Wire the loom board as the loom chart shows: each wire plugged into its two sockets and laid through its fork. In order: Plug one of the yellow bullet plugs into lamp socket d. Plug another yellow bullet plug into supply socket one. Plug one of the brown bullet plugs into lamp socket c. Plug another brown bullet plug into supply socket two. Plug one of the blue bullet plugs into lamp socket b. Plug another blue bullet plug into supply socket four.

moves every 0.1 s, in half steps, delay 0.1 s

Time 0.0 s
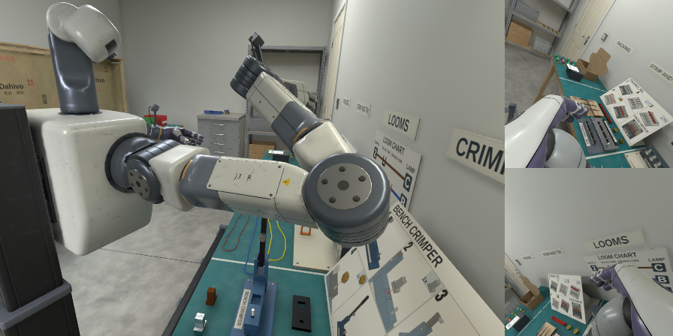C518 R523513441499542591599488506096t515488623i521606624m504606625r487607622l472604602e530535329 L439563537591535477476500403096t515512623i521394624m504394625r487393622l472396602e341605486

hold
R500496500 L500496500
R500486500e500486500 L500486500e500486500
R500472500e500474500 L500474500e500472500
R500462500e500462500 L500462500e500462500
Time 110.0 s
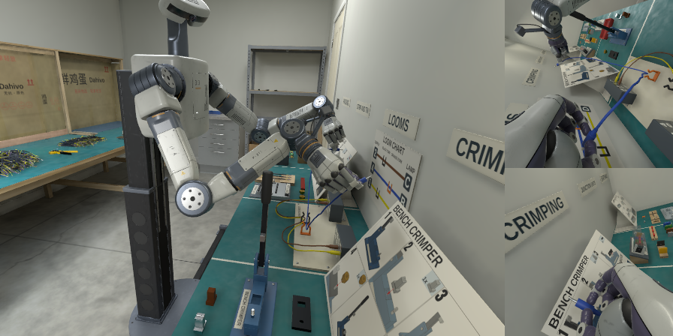C518 R566559402582555485482500402001t519535606i519556607m507545563r490543555l478542551e463577419 L585563508545584472537511592001t519464607i519442608m507454563r490457556l478458550e512557578

R499540502 L496536499
R498546506497500507500 L475522492
R497554514495502513500 L451506483
R496570520493502519500 L426498475501498498500
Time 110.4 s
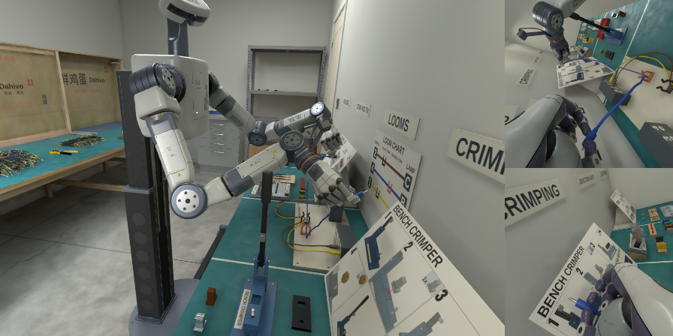C518 R566568402581557484482498402001t519535606i519556607m507545563r490543555l478542551e459579419 L582569507545584472537511592001t519464607i519442608m507454563r490457556l478458550e509561579

R497584525490502524500e498506516 L410500471503498499500
R496588526490504526500e502504516 L402506471502498501500
R497586525490504524500e505506519 L399518477502498501500
R497576523492502520500 L402536491503496499500
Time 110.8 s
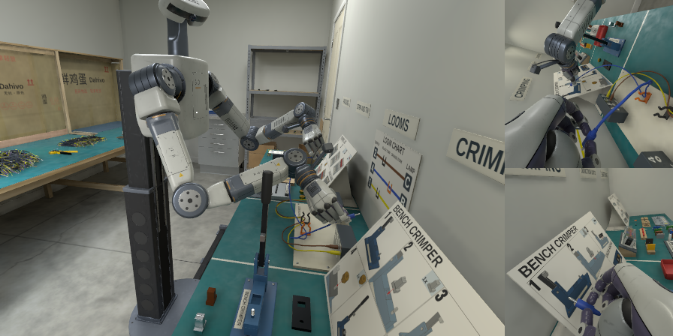C518 R565587407569569478481488403001t519535606i519556607m507545563r490543555l478542551e459580423 L562570501547584473536510593001t519464607i519442608m507454563r490457556l478458550e501567582

R496560520493502517500 L408552504503494499500t501490494e423542530
R492540525496502516500 L420566517503494499500t500491494e415536535
R488526530497502514500 L436578526503494499500e413528539
R485526537494502515500 L464590526504494500500t501491495e425520530
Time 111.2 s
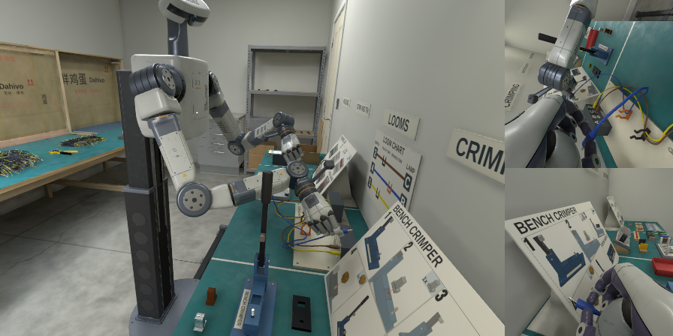C518 R563598412560576474482481404001t519535606i519556607m507545563r490543555l478542551e460581427 L544582503549584477532507595001t518464606i519442608m507454563r490457556l478458550e485576588

R482532545493502519500 L491600522504494500500
R481536553492502520500 L525598514504494500500
R479540558491502522500 L548592509503494497500
R481540557491504522500 L558572500503496497500
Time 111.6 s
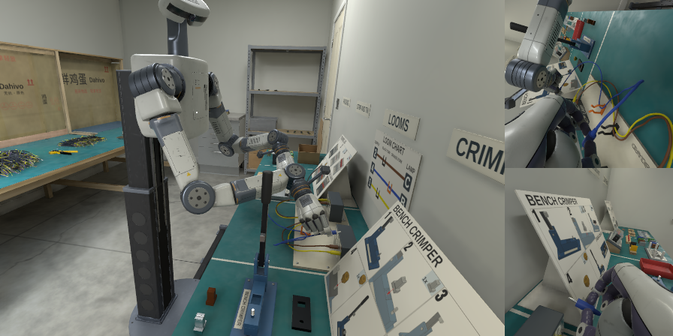C518 R558606422549581468483473405001t519535606i519556607m507545563r490543555l478542551e461582434 L544603507550585482527504596001t518464606i519442608m507454563r490457556l478458550e473579593

R486538552494504521500t500507497 L557558493503496499500t501489493i501510495
R493536545495502517500 L555544486503496499500t501487492i501511494
R500536539496500511500 L552538482t502485491i502513493e527504459
R507534531 L554530478501498498500t502483489i503514491
